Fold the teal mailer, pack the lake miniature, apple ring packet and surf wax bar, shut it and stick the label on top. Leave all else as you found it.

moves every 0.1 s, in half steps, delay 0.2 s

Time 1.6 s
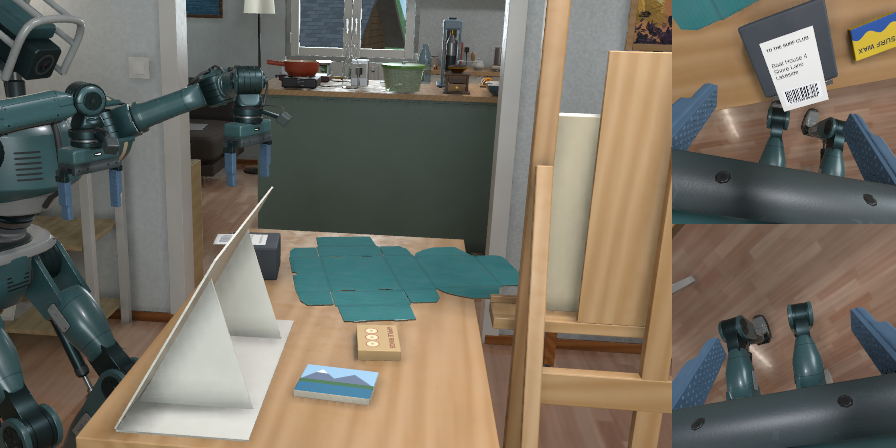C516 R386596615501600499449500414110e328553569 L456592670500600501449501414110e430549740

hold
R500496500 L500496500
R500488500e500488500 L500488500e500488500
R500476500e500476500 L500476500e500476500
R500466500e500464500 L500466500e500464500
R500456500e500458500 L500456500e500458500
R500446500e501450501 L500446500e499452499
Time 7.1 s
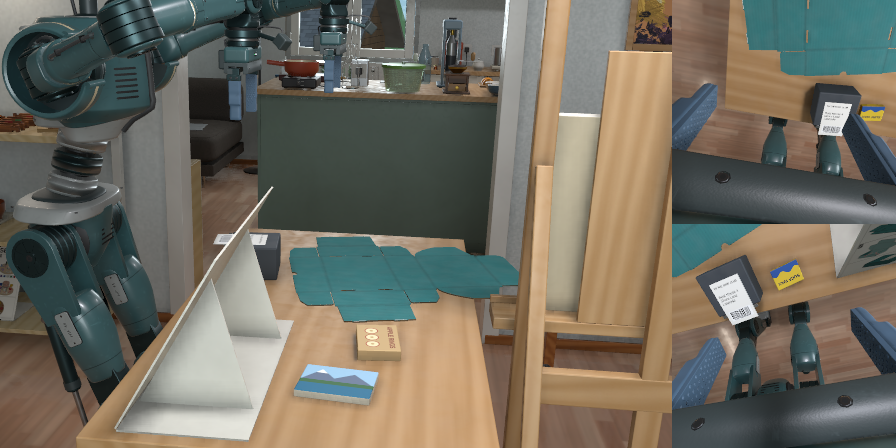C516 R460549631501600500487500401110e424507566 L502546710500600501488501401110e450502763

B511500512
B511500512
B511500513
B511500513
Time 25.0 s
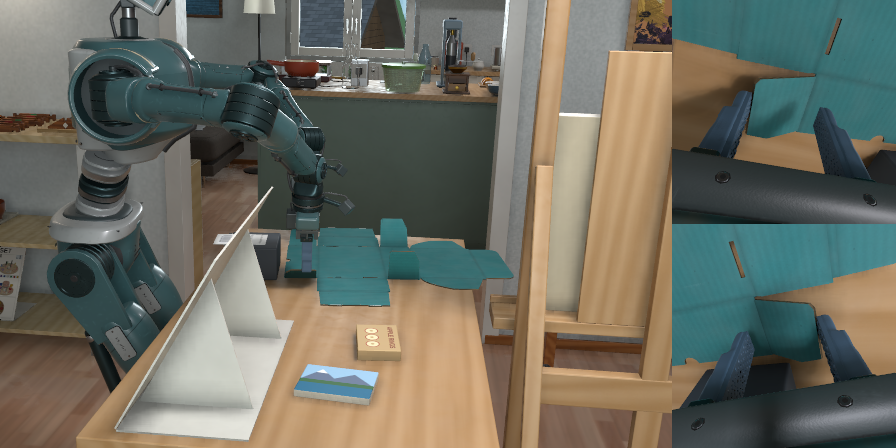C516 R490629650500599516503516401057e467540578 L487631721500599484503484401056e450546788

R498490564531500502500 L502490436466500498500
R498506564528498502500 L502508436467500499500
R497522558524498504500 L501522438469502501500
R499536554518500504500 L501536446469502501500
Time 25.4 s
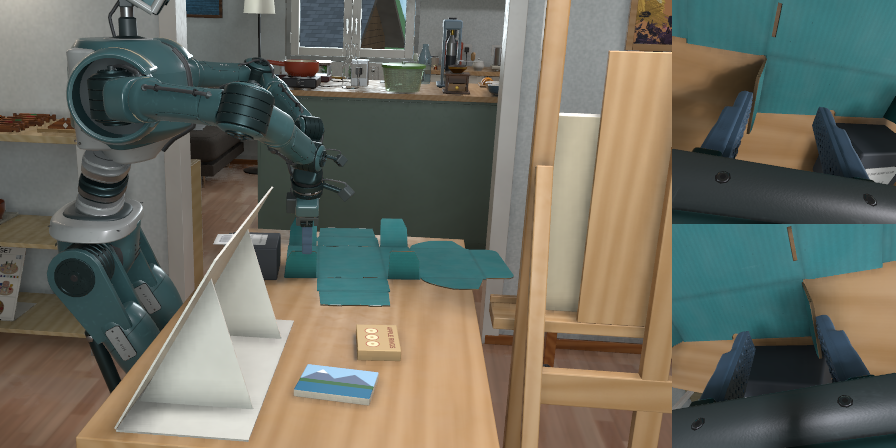C516 R490622661500594534503534406054e467542578 L487623711502594465503465406053e449547789

R498548545513500504500 L503542456467500499500
R498530545510500498500 L503526459467500497500
R494532536e514520532 L499526469470500497500
R499524521e511506524 L501520482482500499500
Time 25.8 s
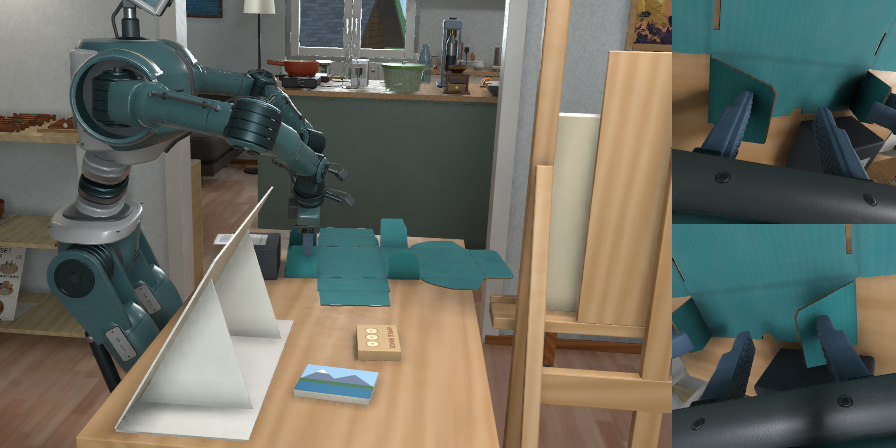C516 R490628672498590544503544410055e469549583 L488629700501584446502446416054e449556788

Re505500510
hold
R500492497 L499494501
R501458496 L499460504506500500500e504464507
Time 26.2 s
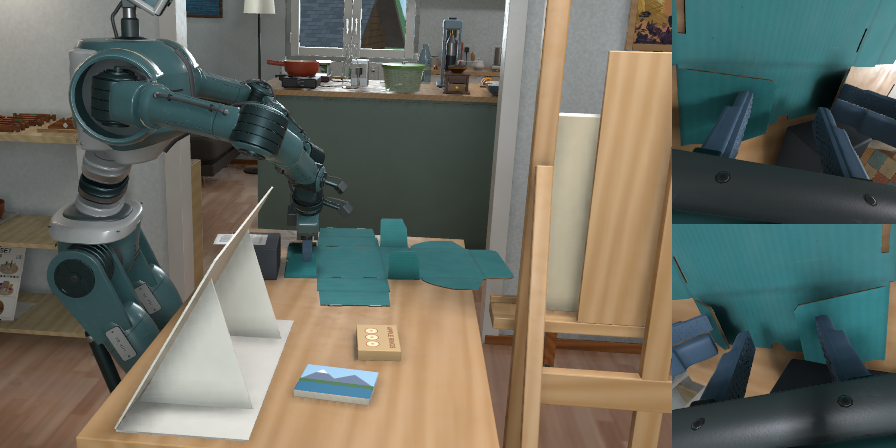C516 R490632675499589545503545411055e471550586 L488632697502578437502437422054e447560788

R503424491499500501473 L500424508514500500500e507440510
R508414488497500500500 L506414520520500499500
R515432490494500500500 L511434535521500501500
R530460495492500500500 L523462557521500501500
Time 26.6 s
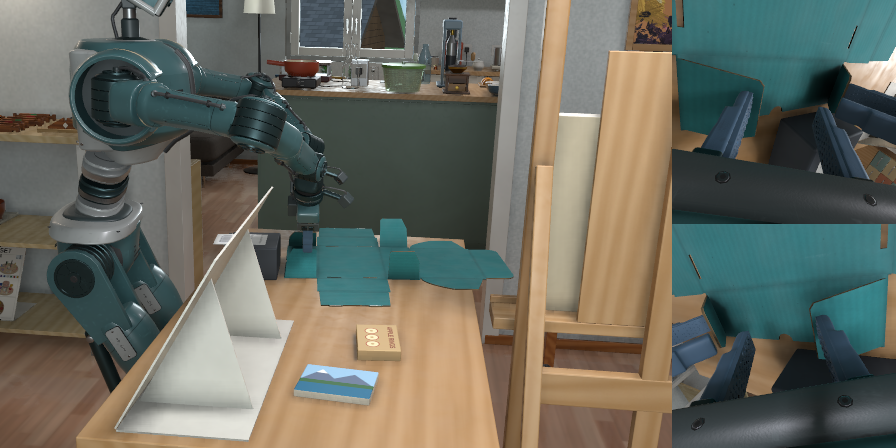C516 R490621674499590544503545410047e470543583 L488622698502582443502443418054e448550789

R541484497492500500500 L533484575523500502500
R547502497492500500500 L541500588523500502500
R549510494490500499500 L544506591521500501500e495482506
R551512496489500500500 L544508594521500501500
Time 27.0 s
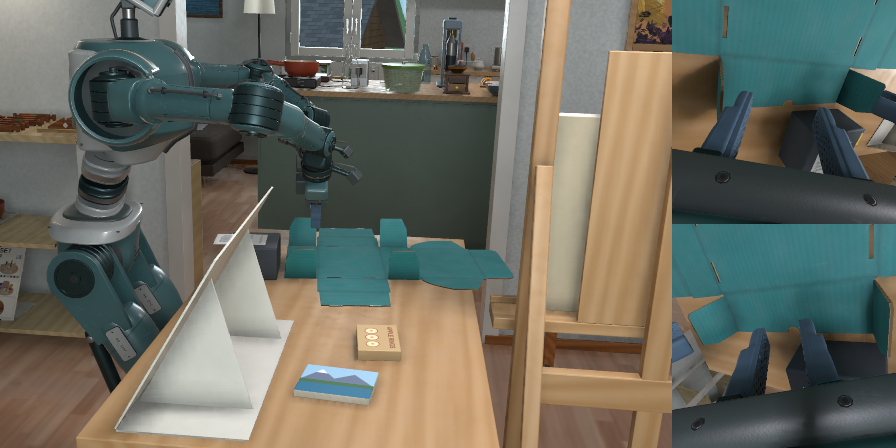C516 R496614673499592540503540408028e471540585 L493615711501590456502456410054e447545791

R551510496489500500500 L544508594523500499500
R549510497490500499500 L544508594524500501500
R549514497490500499500 L542512592524500501500
R541530497487500499500 L536528581521500501500
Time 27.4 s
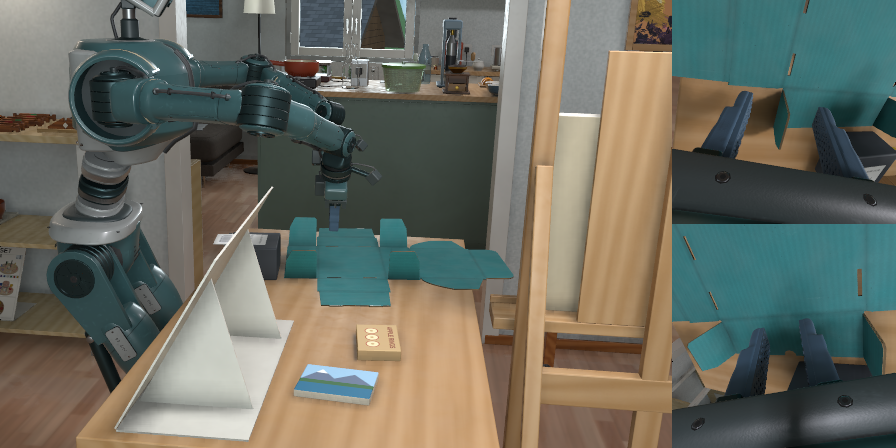C516 R507616672499595532503533405028e474542592 L502617730501596471502471404054e446543792

R530548498484500499500 L532548568520500499500
R516572498483500498500e511524549 L524570553520500499500e521516481
R506582500484500499500e508528549 L519580538518498501500e528520474
R500558500490500499500e505522532 L509556520511500500500
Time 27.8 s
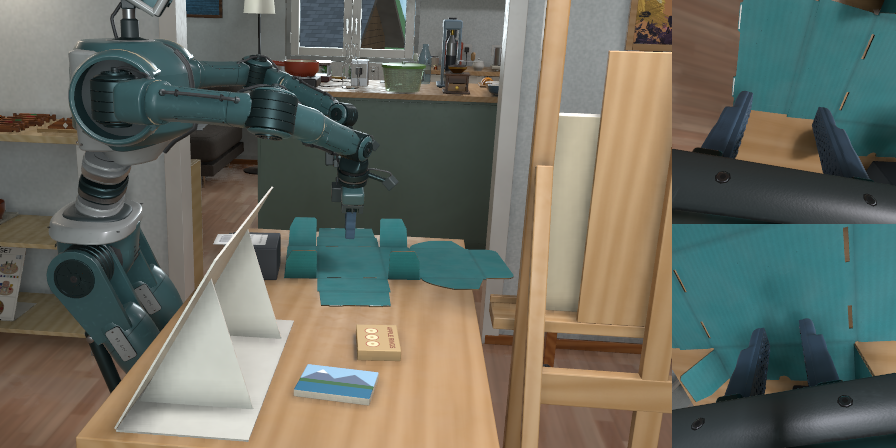C516 R514623671499597523503523403028e476546601 L509624747500599485502485401054e449545790

hold
R501500499499500499500 L500500500501500499500
hold
R500500500
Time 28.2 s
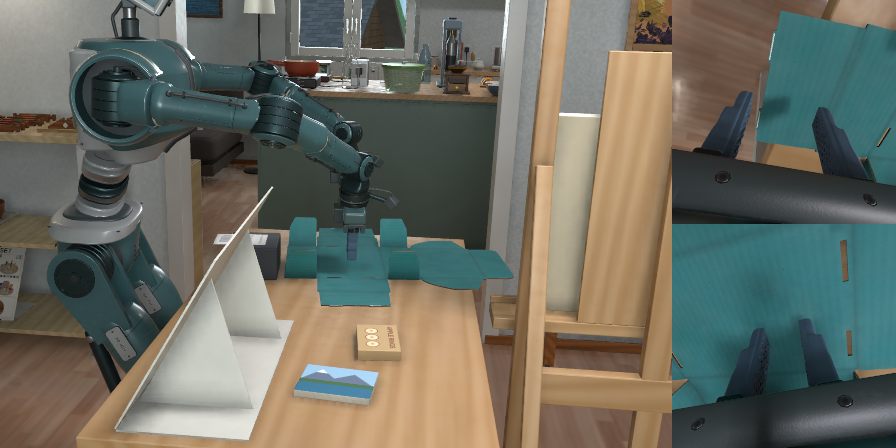C516 R515633672499598517503517402028e477548605 L511633750500600492502492400054e451547787

R500504500 L500504500
R500526497 L498530496
R498552496500498500500 L497556494500498500500
R498556496 L497558494
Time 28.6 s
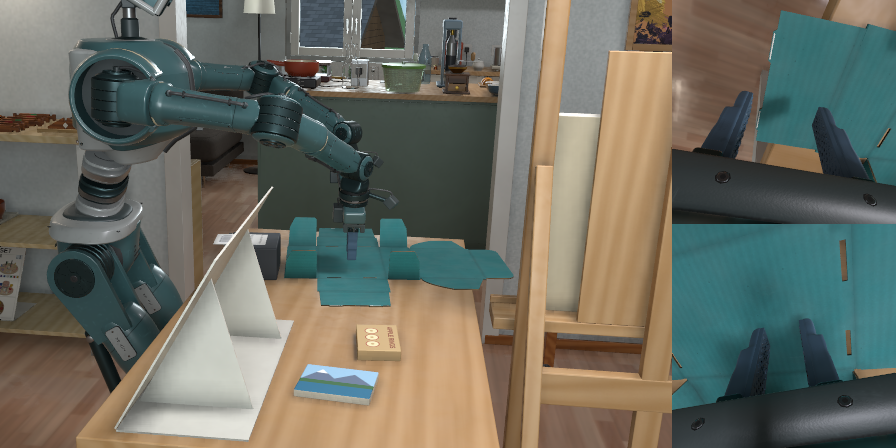C516 R515633671499599517503517402028e477548605 L511633750500600492503492400054e451547787

R499542499 L498542493
R500526500 L501522484
L504510476
L504498479
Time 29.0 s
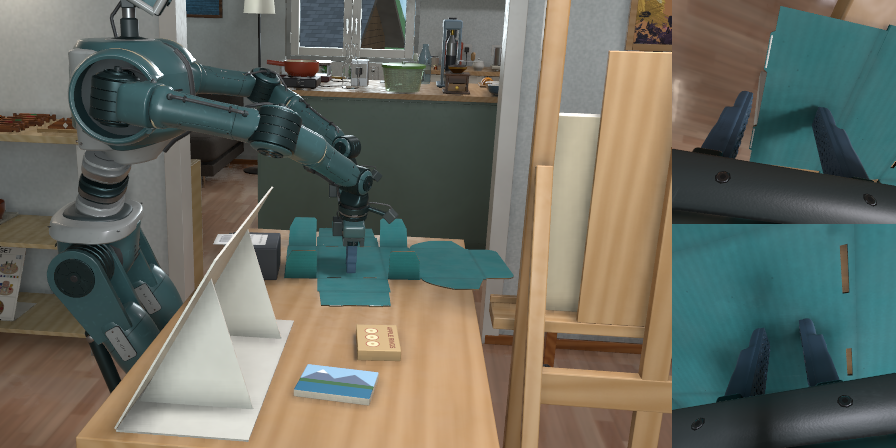C516 R515641671500599517504517401028e476554607 L510644749501600492503492400054e453553784

L502490486
L501480487
L502470486
L502464480492500500500
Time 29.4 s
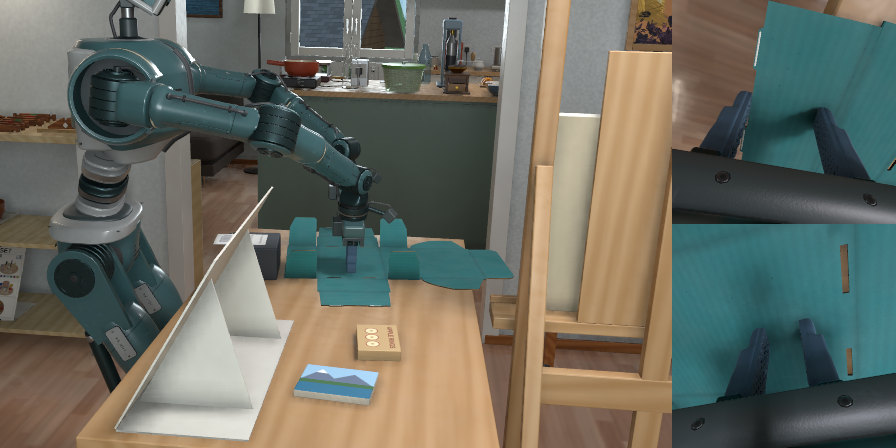C516 R515641671500599516504516401028e476553607 L510642747501600494503494400055e453552784

L502462474486500500500
L502460469482500499500e490482513
L502462463477500501500
L503464453475502501500
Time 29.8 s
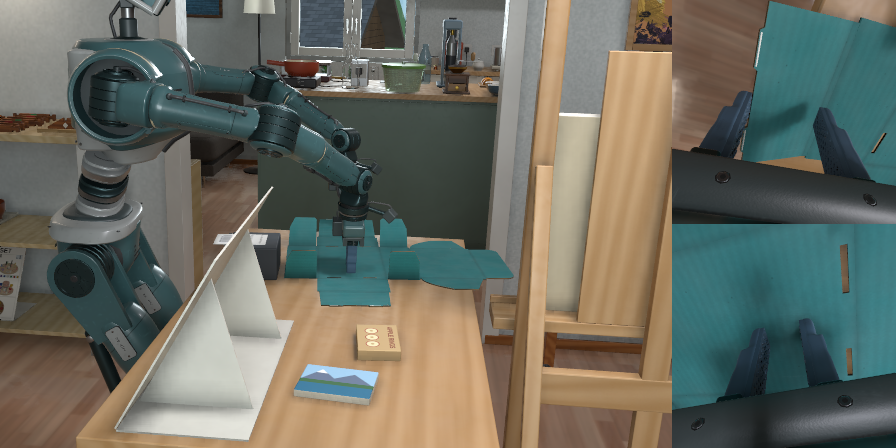C516 R515641671500599516504516401028e476554608 L510636746501600491504490401056e452550786

L504468449470502499500
L504478446466500498500
L504486449465500500500
L503496467477500501500
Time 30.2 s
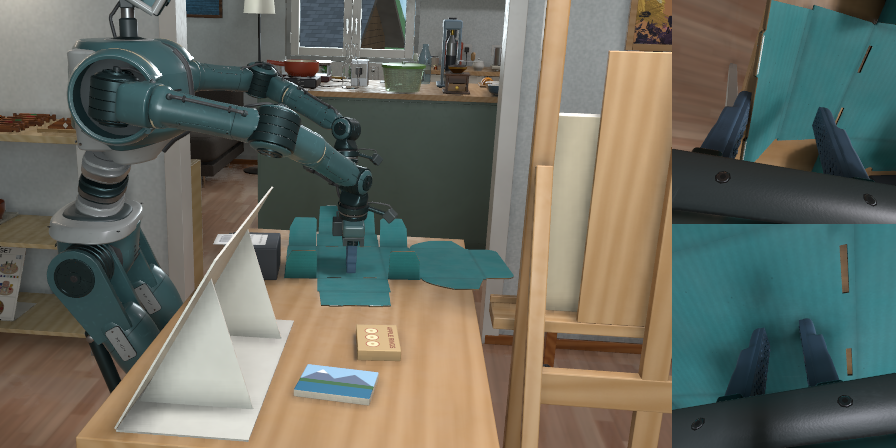C516 R515641671500599516504516401028e476554607 L511627737502596472503472404054e450549788

hold
hold
hold
L503528497492500500500
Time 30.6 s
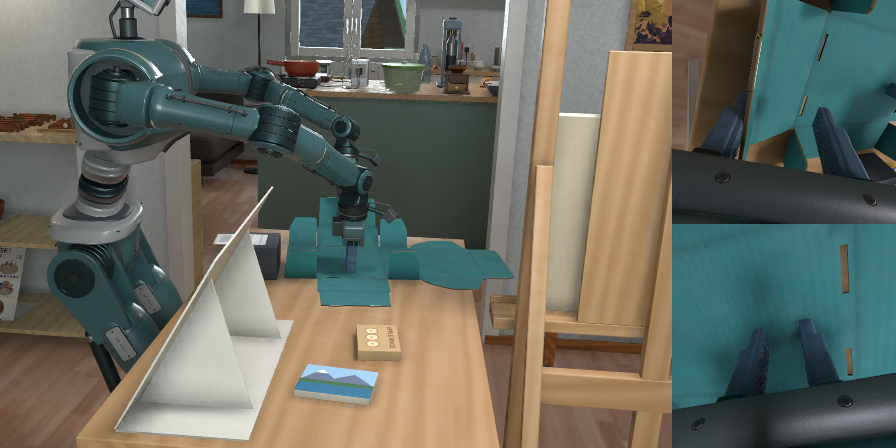C516 R515641671500599516504516401028e476554607 L511626731502592460503460408054e449551789

L503546494486500500500
L504528490
L505486486
L505460474
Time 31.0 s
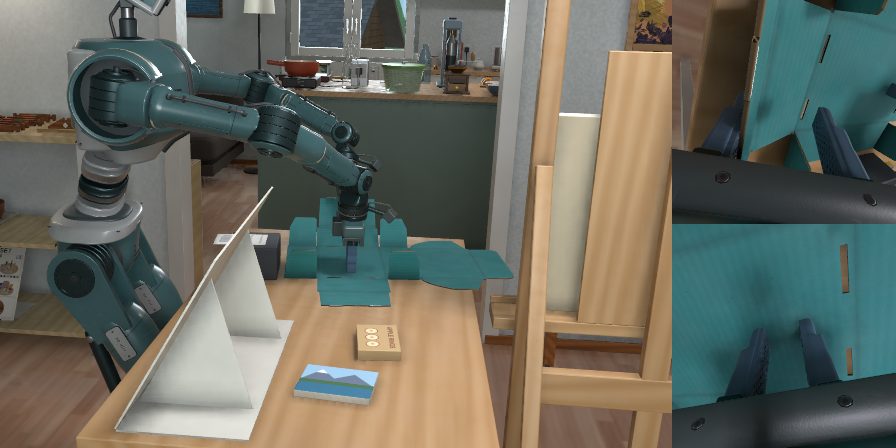C516 R515641671500599516504516401028e476554607 L511631731502589455503455411054e449554788

L503454467e508472497
L503456456e513470493
L504458446497500500500
L504466435489500500500
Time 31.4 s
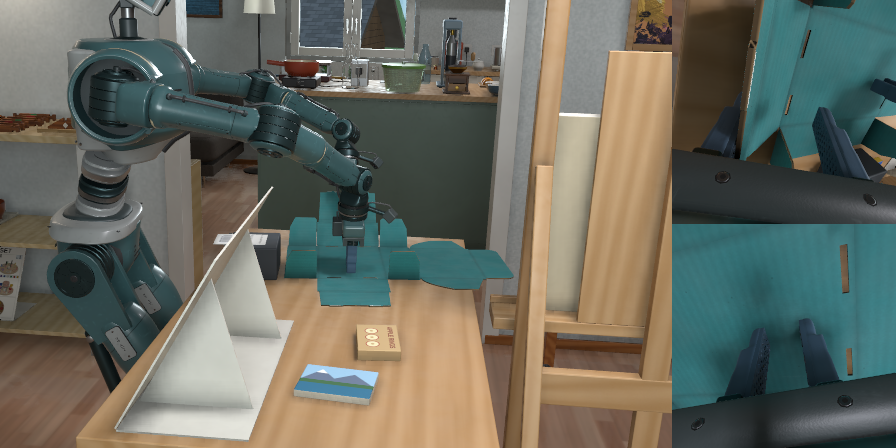C516 R515641671500599516504516401028e476553608 L511624725502589454503454411054e450550787

L505474431483500500500
L505486431477500501500
L507496435473500499500
L506508445472500501500
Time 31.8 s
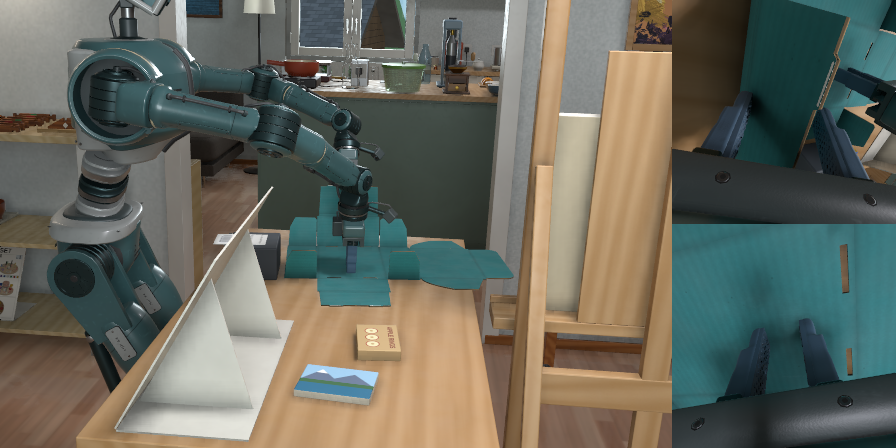C516 R515641671500599516504516401028e476553608 L511617712502585447503447415054e453551784

L506512453475500501500
L505512472484500499500
L504502490
L503464506507500501500e502466507
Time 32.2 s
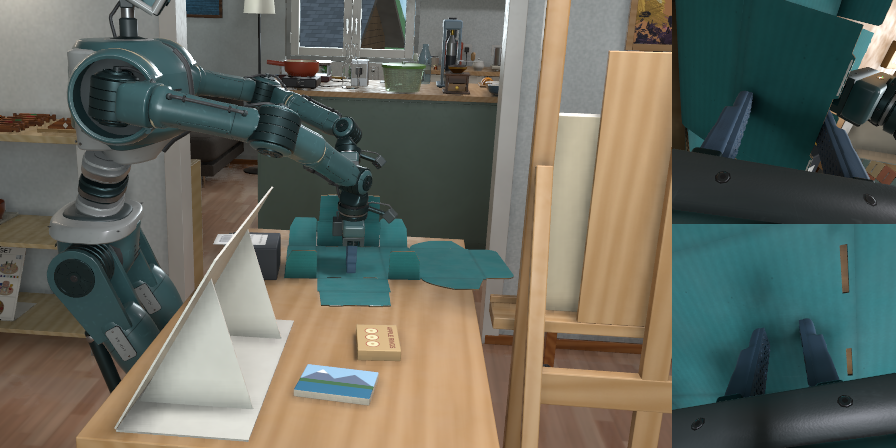C516 R515641671500599516504516401028e476553608 L512617701502574433503433426054e454558782

R500518497503500500527 L500428514518500501474e505436510
R501488490500500500500 L502418516524500501500e511424503
R502454477497500500500 L500438511528500502500e513438493
R503440459497500500500 L501474499533500503500e525454474
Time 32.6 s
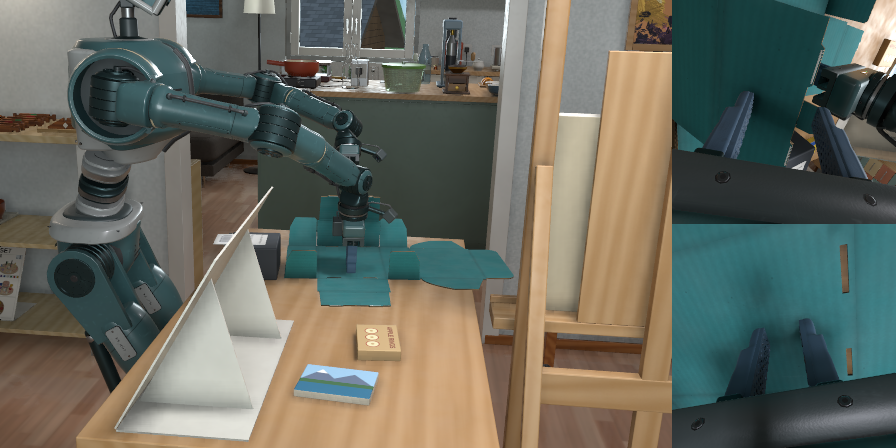C516 R515640671500599516504516401033e476553607 L512607702503579438502438421043e455547783

R503446445497500500500 L500512489534500502500e533470459
R501478424496500502500 L500556489533500501500e534492455
R506492412497500500500 L503574491530500501500e533500454
R502504405496500502500 L500592494526500502500
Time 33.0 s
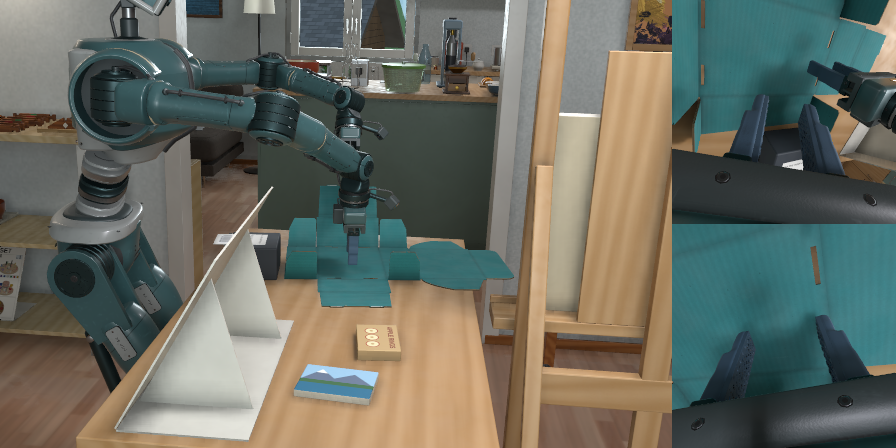C516 R515630661500599513504513401055e475545597 L512605702501591458503458409028e460541776

R503504404 L501598496523500499500
R504504405496500499500 L501606499521500501500
R504504405496500499500 L500600500520500499500
R503502407494500500500 L500564500513500501500
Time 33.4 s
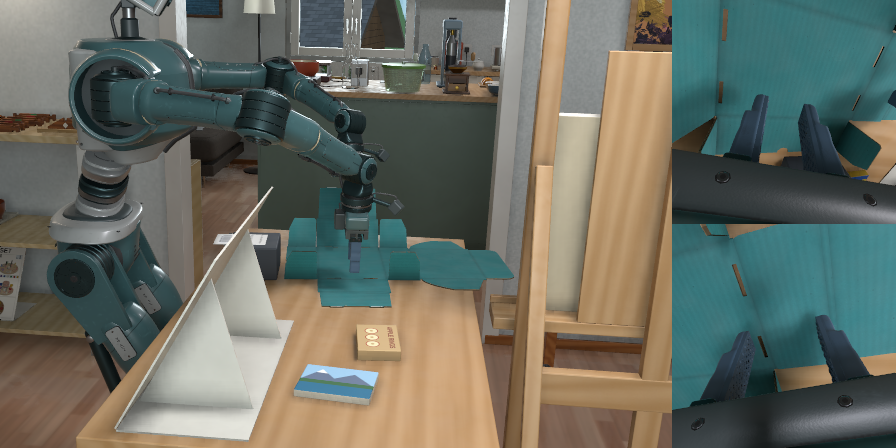C516 R516630641499599511504511401055e470544584 L512624701501597475503475403028e466547766

R503502409
R503502442e482496472
R501502479e496492493
Re503492503
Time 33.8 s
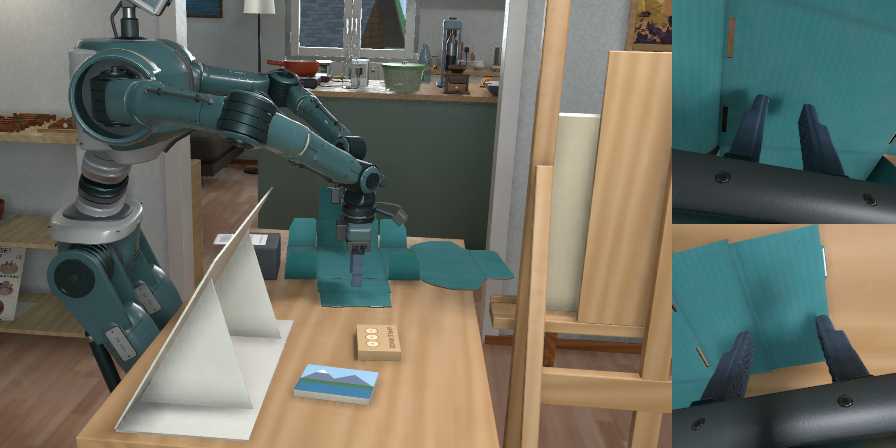C516 R517631623500600508504508400055e465544575 L512635701500599483503483402028e467550762

Le501492499
Re499504499
hold
hold
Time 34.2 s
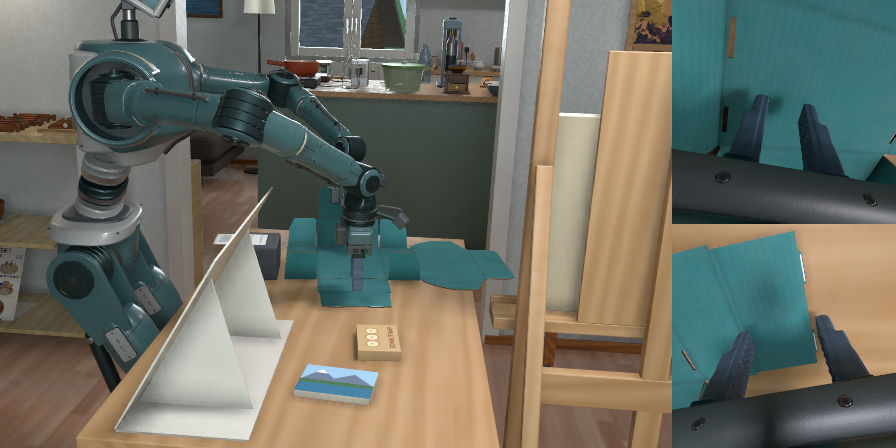C516 R517631622500600508504508400055e465542575 L512635701500598483503483402028e467550762

L500500500
Re506484508
Re510470515 Le501494496
Re512466519
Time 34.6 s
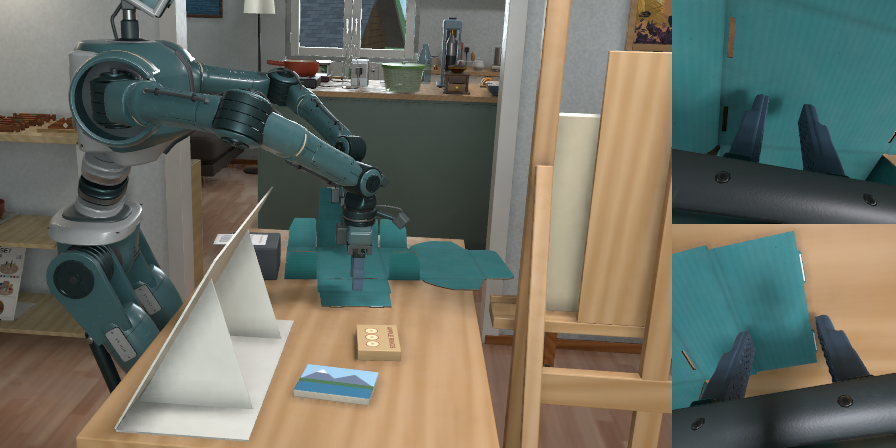C516 R517631622500600508504508400055e465542575 L512634701500598483503483402028e468549762

Re512466522
hold
hold
R499500499
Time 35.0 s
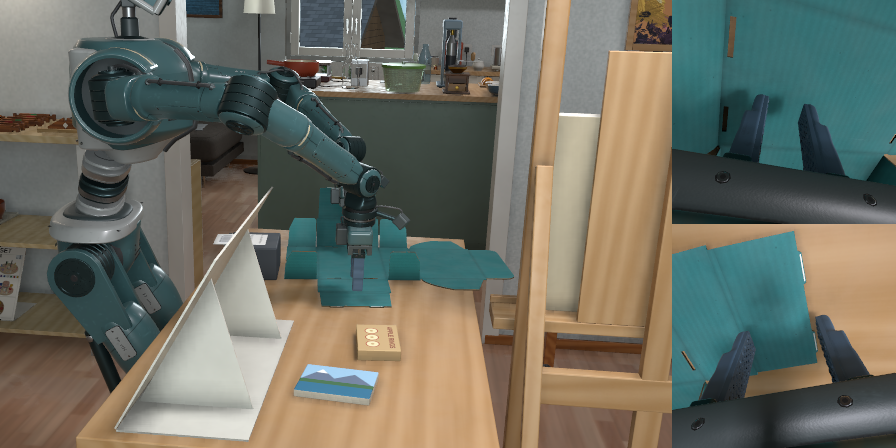C516 R517631622500600508504508400055e467536579 L512635701500598483503483402028e468549762

hold
hold
hold
R500532497 L500528497
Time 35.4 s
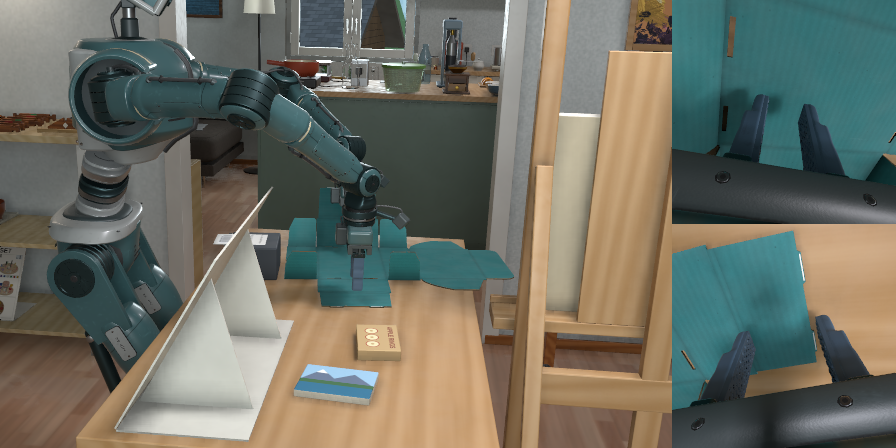C516 R517631622500600508504508400055e467536579 L512634701500598483503483402028e468549762

R500562494 L501554493
R498566496e500564497 L498560493e501526484
R500542503e496550496 L500542497e501524487
R499524513 L500526500
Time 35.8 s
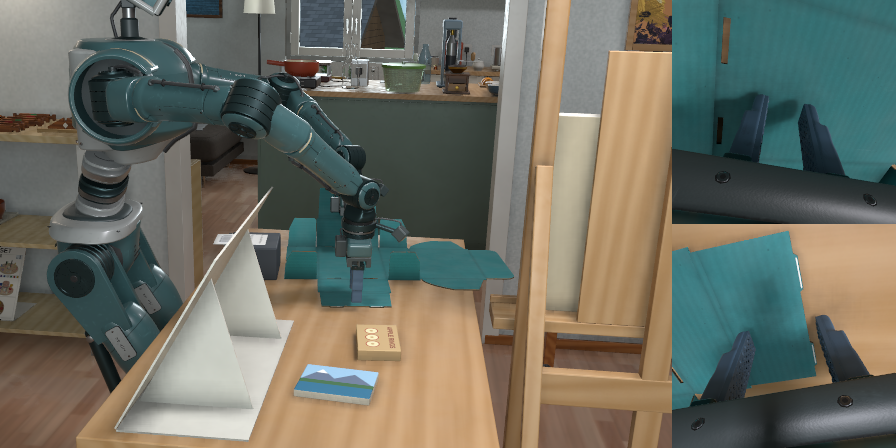C516 R517640621499600508504508400055e468543580 L512642700500598483503483402028e468553759

R499516524 L500526500500500500500
R499506524
R498494523
R500480514504498501500
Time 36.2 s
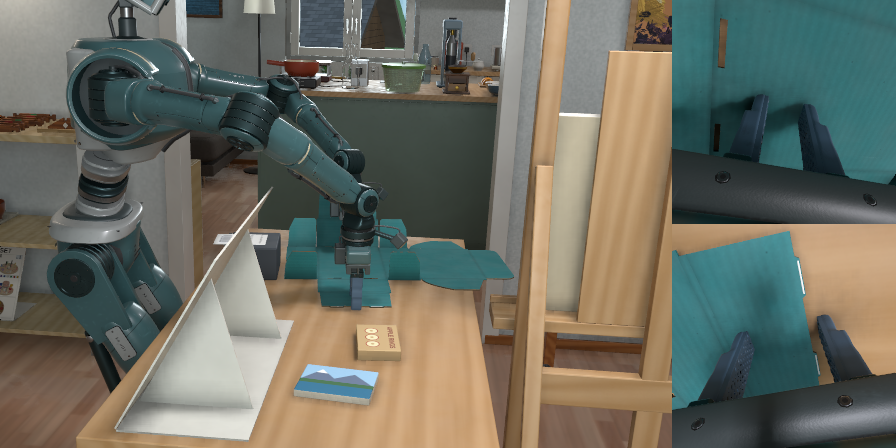C516 R516641623500600506503506400055e468545581 L512642700501599484503484401028e468554759

R502470513
R502464518507500501500
R502460524513500501500
R501460531518498501500
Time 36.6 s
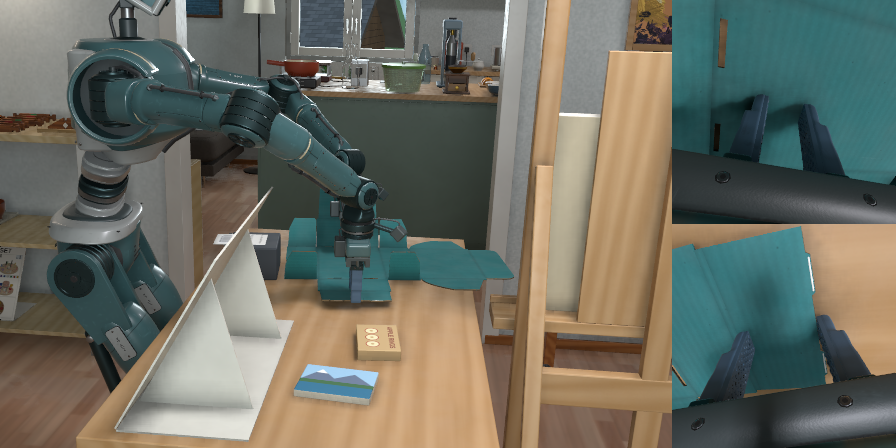C516 R516636624500600507503507400056e468543579 L512642700501599484503484401028e468554758

R501462537523498502500
R501464545527500501500
R500466555531500502500
R500480564535498503500
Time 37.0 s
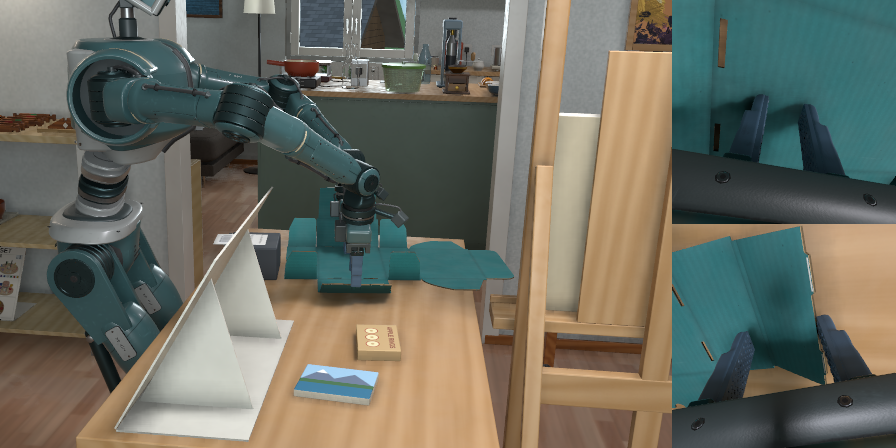C516 R516628628500598519503519402057e465541575 L512642700501599484503484401028e468554758

R499494565537498502500
R500510547527498501500
R502522524
hold
